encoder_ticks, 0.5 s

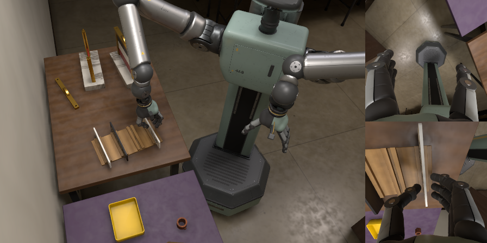R joints -28 127 7 130 -50 17 5, 359 -355 84, -11 9 -99, -76 63 14, 20, tips 0 -20 145, 23 18 147, 0 18 146, -23 18 146. L joints 142 30 -112 126 -69 39 -86, 394 114 281, 0 0 -100, 0 -100 0, 126, tips 0 76 145, 23 -74 147, 0 -74 147, -23 -74 147. Torso joints 659. Base. Camera 1144 39 1195, -60 -19 -78, -36 93 5
1725,3490,2131,3525,1484,2243,2100,20,0,-20,145,23,18,147,0,18,146,-23,18,146,3662,2394,778,3480,1267,2495,1075,126,0,76,145,23,-74,147,0,-74,147,-23,-74,147,659,0,0,2048

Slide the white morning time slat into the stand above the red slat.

1682,3485,2138,3522,1506,2204,2102,12,0,-15,145,23,13,147,0,14,146,-23,14,146,3662,2394,778,3479,1267,2495,1074,126,0,76,145,23,-74,147,0,-74,147,-23,-74,147,659,0,0,2048
